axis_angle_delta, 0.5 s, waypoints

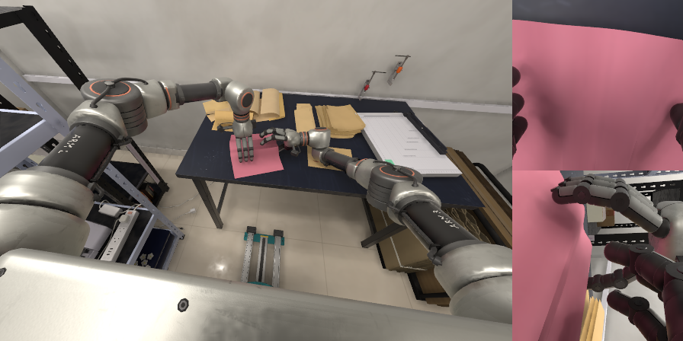R 667 46 820, -14 98 -10, -2 10 99, 71, tips 0 -49 145, 23 14 146, 0 39 146, -23 14 146. L 655 133 792, 0 0 -100, 95 30 0, 120, tips 0 70 145, 23 -68 146, 0 -68 146, -23 -67 147. Camera 124 10 1319, 61 8 -79, 13 -99 0

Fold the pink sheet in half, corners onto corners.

right position: 0.0 0.0 0.0; rotation: 0.39 -0.07 -0.92 0.7; thumb: 0.0 0.0 0.1; index: 0.0 0.0 0.0; middle: 0.0 0.0 0.1; ring: 0.0 0.0 0.0
left position: 0.0 0.0 -1.3; rotation: 0.09 -0.23 -0.97 0.4; gripper: 12.0; thumb: 0.0 0.0 0.0; index: 0.0 0.1 0.0; middle: 0.0 0.0 0.0; ring: 0.0 0.0 0.0
